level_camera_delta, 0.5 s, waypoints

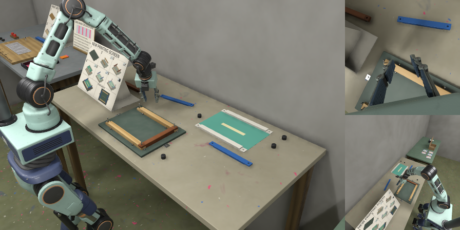R -141 782 1449, 5 90 43, 99 1 -13, 50. Base. Camera 879, -2 52 85, 100 4 0

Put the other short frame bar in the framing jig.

R450501687496443503500 B500500500
